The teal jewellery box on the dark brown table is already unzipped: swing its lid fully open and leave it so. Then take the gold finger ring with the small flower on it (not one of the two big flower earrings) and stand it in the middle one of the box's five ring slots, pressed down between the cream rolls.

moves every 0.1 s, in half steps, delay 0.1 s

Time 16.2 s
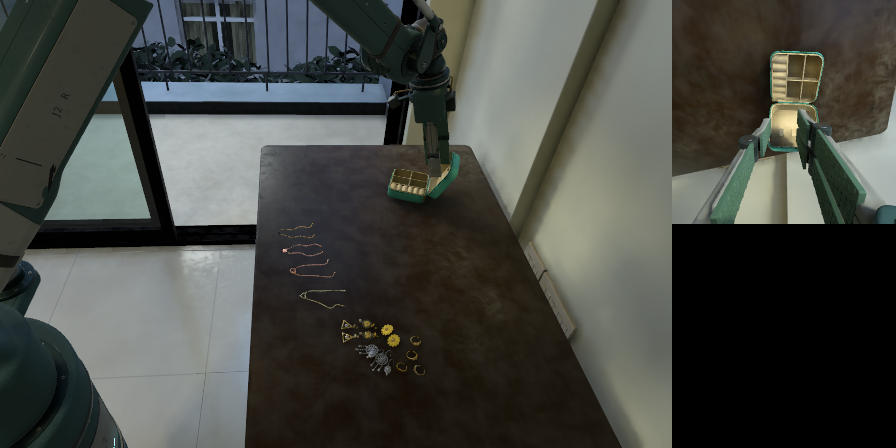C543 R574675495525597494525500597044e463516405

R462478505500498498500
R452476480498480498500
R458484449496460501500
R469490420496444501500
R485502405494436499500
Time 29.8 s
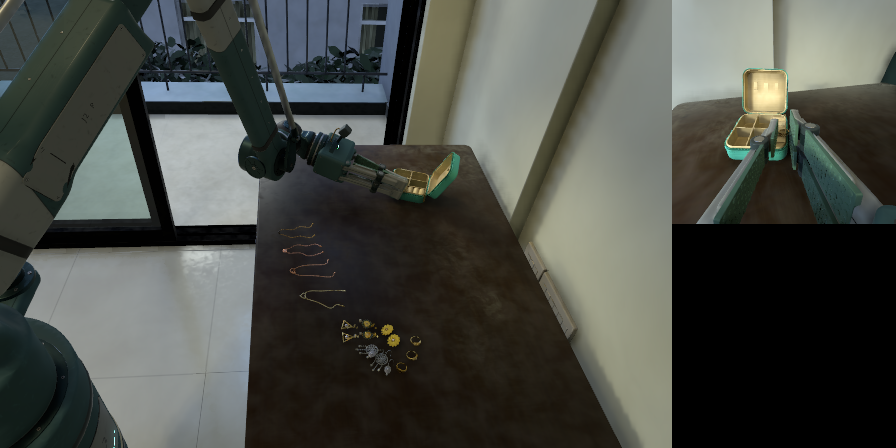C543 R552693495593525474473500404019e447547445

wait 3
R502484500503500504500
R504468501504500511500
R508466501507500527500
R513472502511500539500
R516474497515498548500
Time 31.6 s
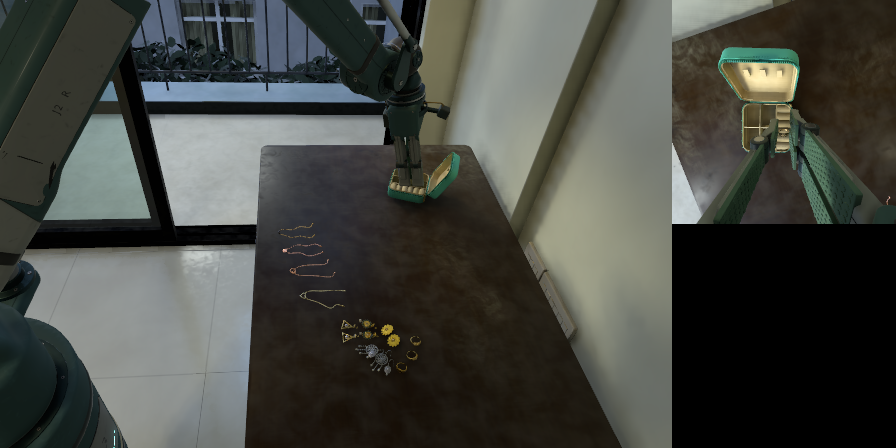C543 R561686495518598495473500404019e463518408

R508506501508500521500
R504504499504500511500
hold
R498500500
hold
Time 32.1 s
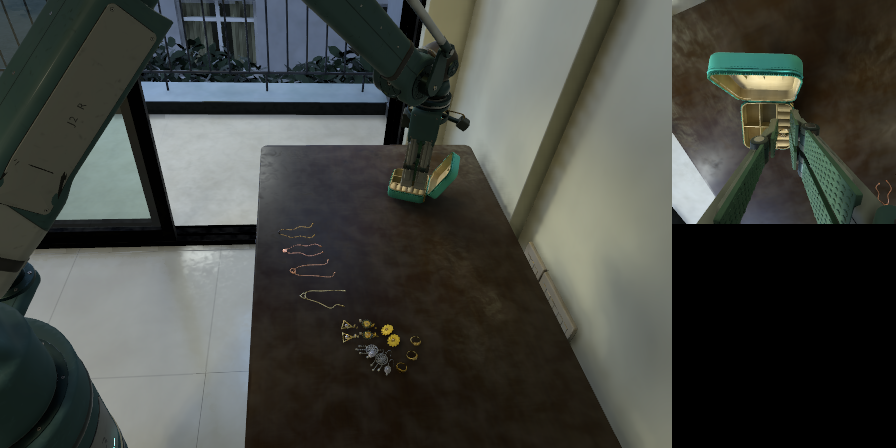C543 R563687495500600500473500404019e470522406

hold
hold
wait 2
R498512500
R498524500
R498524502
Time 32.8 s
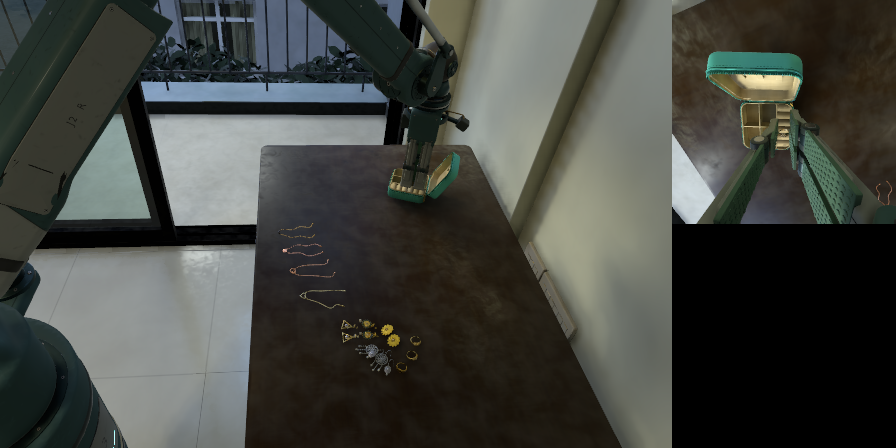C543 R563688495500600500473500404019e470522406

R500516500
R500508500
hold
hold
R500502500500500500505
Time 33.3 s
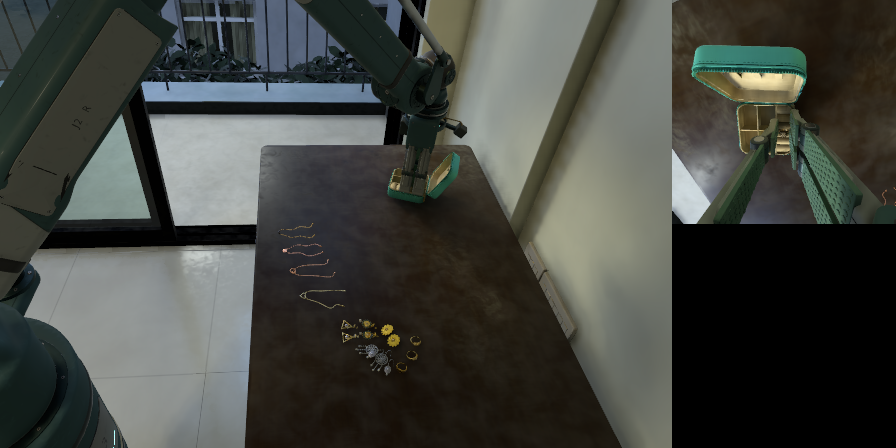C543 R562692495500600500473500404019e471524407

hold
hold
hold
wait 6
R500498500500500500505
R500494500
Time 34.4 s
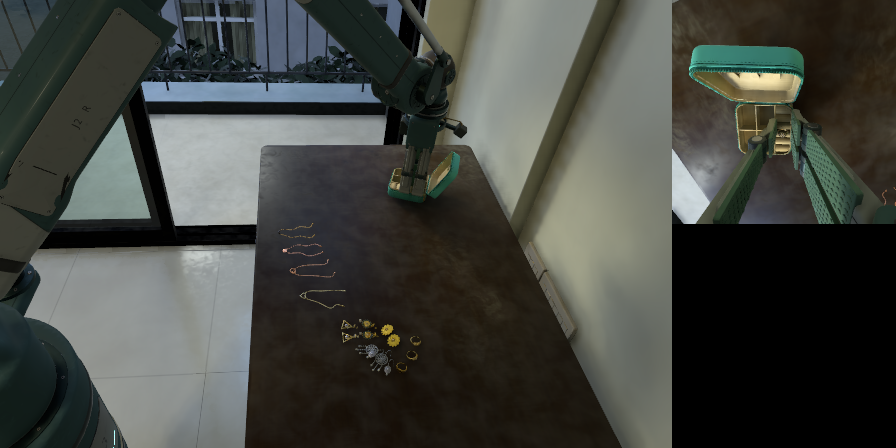C543 R562692495500600500473500404024e471524407

R500488502
R500482502
R500480502
R500484500
R500492500
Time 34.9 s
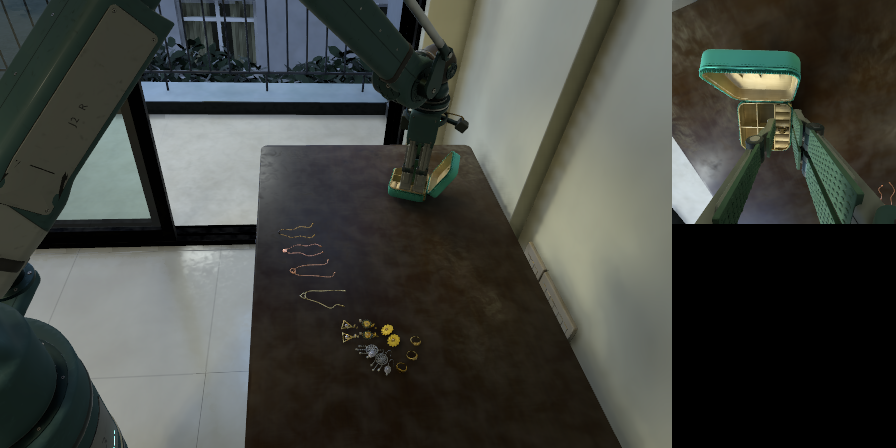C543 R563688495500600500473500404029e470522406

hold
hold
hold
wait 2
R499502504498500500484
R499504506498500500471
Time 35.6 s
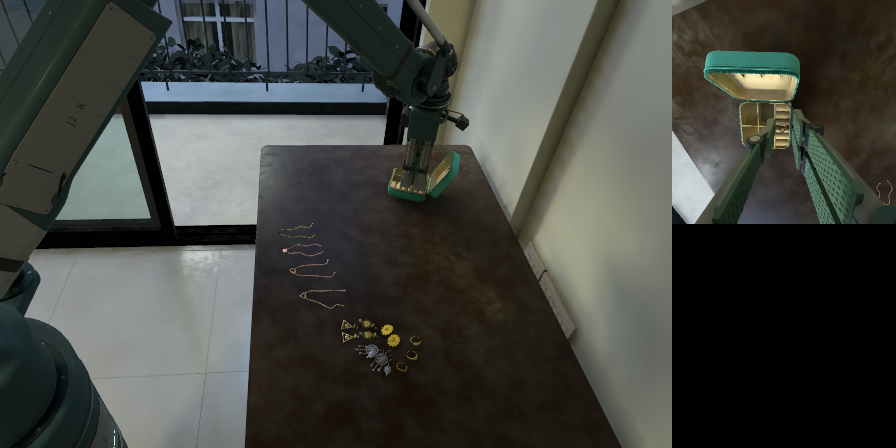C543 R563687495500600500473500404029e470522406

hold
R500500500
hold
hold
R500506500
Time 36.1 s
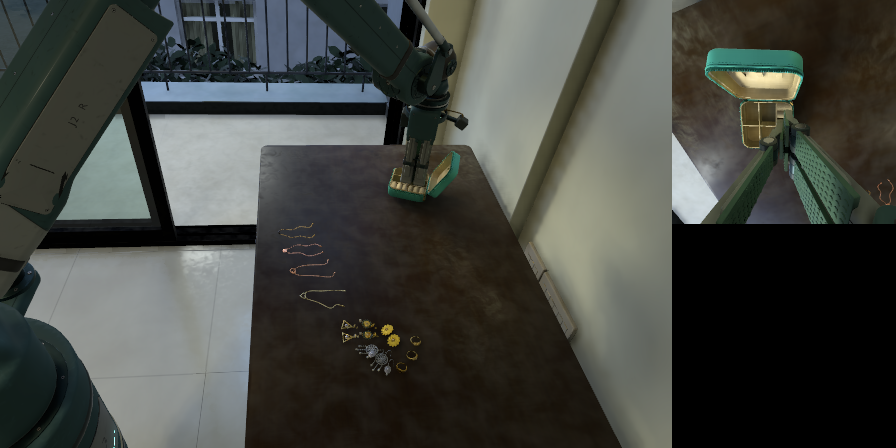C543 R562687496500600499473500404000e470522407

R502514500
R502516500
R502512500
R502512500
R500512500
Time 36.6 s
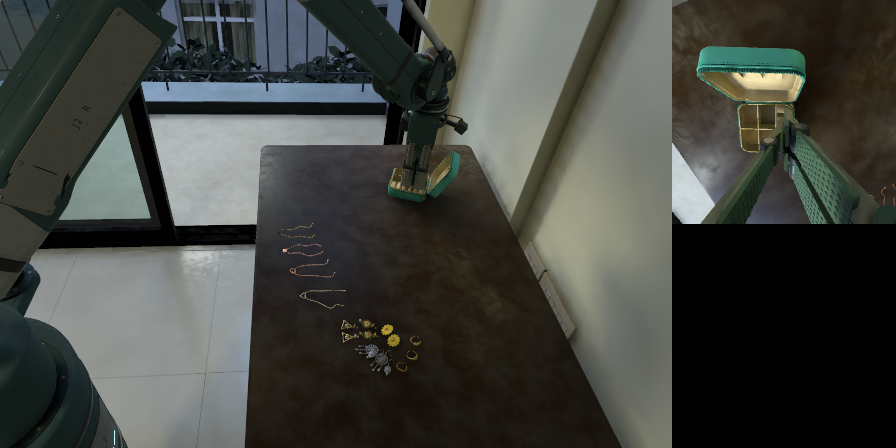C543 R563691496500600500473500404000e471524408

R500508500
R500504500
hold
hold
R500484500500500500540
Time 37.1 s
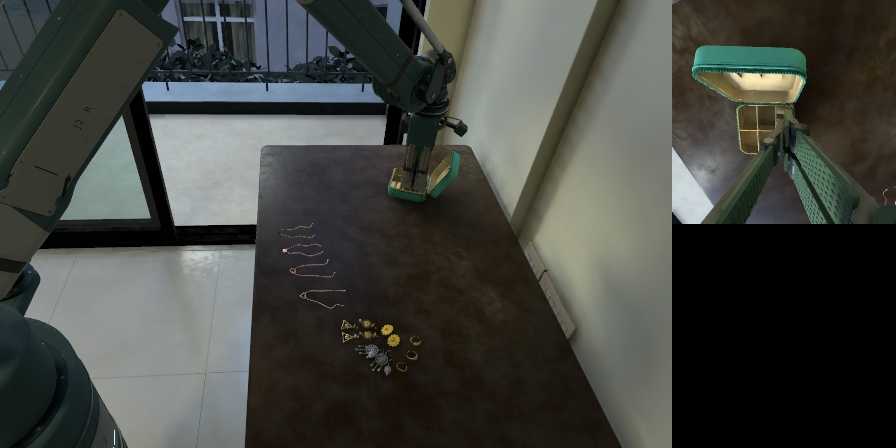C543 R563692496500600500473500404000e471525408

R500462500502500500540
R495438497505500495540
R493426493510500490540
R485426486517500483540
R483436483522500476540
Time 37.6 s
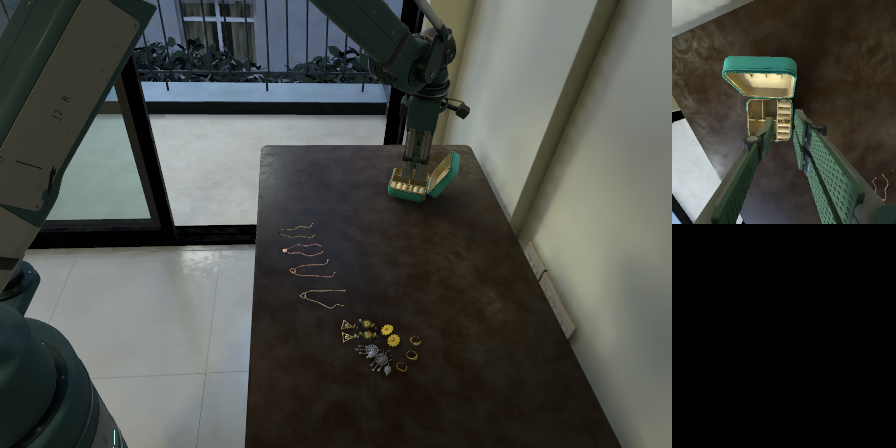C543 R562677495505600505474506404045e466516402

R481438483526500473540
R485442482524500475540
R487454484519500480540
R490466490514500485540
R495482497509500492532
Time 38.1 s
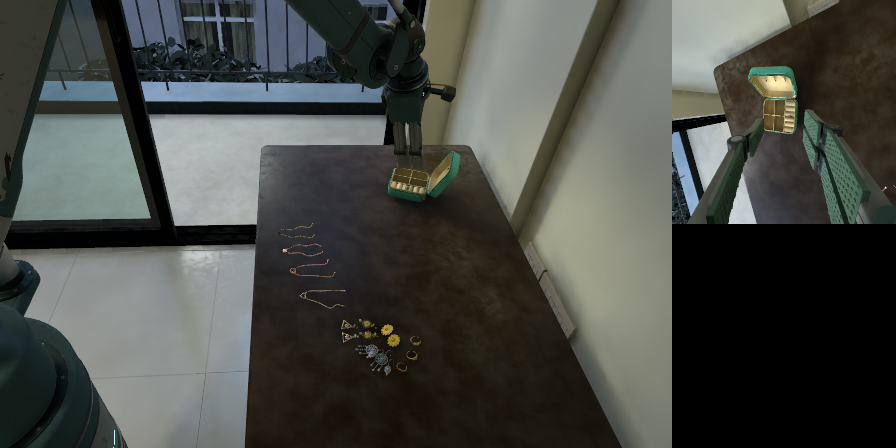C543 R557662491526593525478531407078e449498387

R498496498
hold
hold
hold
hold
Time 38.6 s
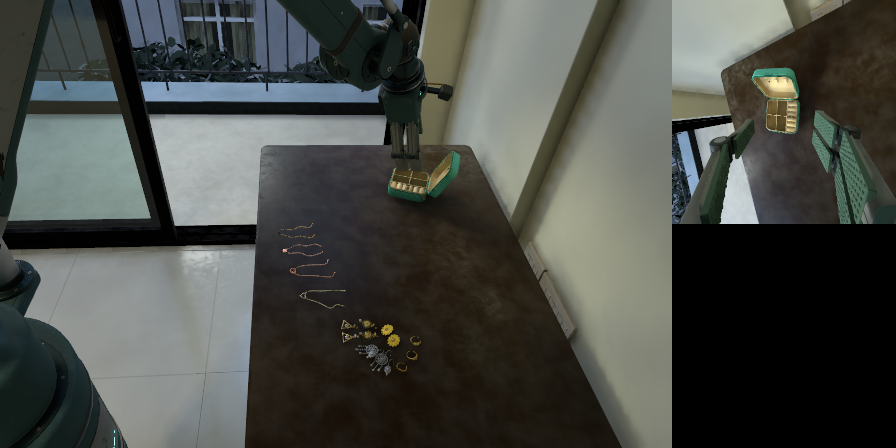C543 R557661490528592527478534408100e447496384

hold
hold
hold
hold
hold
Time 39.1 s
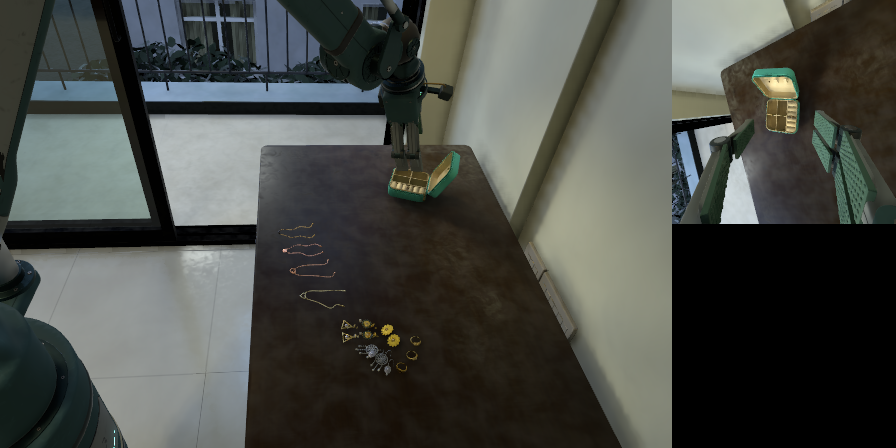C543 R557661490528592527478533408100e447496384

done
